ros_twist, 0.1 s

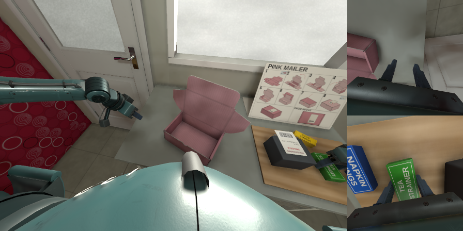R 350 -611 25, 0 0 -100, 2 100 0, 55. L 438 231 134, 37 -19 -91, 47 88 0, 44. Base. Head 7 49. Camera 107 10 533, 66 9 -75, 13 -99 0

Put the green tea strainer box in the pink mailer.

right_twist: {linear: {x: -0.001, y: 0.000, z: 0.138}, angular: {x: 0.00, y: 0.00, z: 0.00}}
right_gripper: {position: 0.054}
left_twist: {linear: {x: 0.000, y: 0.000, z: 0.000}, angular: {x: 0.00, y: 0.00, z: 0.00}}
left_gripper: {position: 0.044}
cmd_vel: {linear: {x: 0.000, y: 0.000}, angular: {z: 0.00}}
head: {pan: 0.00, tilt: 0.00}
